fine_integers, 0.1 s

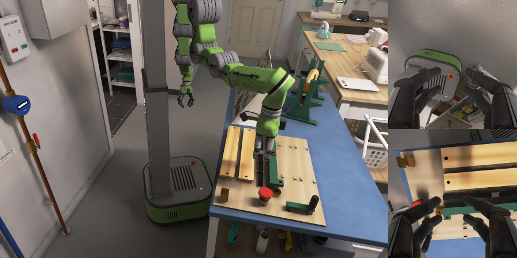R 178 -675 1007, 0 2 -100, 47 88 1, 38, tips 19 -27 146, 18 27 147, -18 27 146, -18 -27 146. L 134 388 604, -6 -20 -98, 98 19 -10, 40, tips 18 28 147, 18 -27 147, -18 -27 147, -18 27 147. Base. Camera -221 -1307 1574, 20 80 -56, 97 -22 3
17786,-67458,100712,-7635,-30404,-216,3801,1871,-2704,14616,1842,2697,14671,-1842,2741,14640,-1842,-2712,14643,13446,38771,60401,19289,23574,-2929,3958,1842,2821,14679,1842,-2737,14680,-1842,-2738,14680,-1842,2739,14679,0,0,0

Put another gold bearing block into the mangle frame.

13379,-70384,99396,-7393,-30484,-79,3787,1871,-2716,14602,1842,2748,14645,-1842,2774,14680,-1842,-2714,14652,13438,38758,60414,19294,23576,-2936,4003,1842,2857,14685,1842,-2770,14687,-1842,-2770,14687,-1842,2772,14686,-19,-11,-1
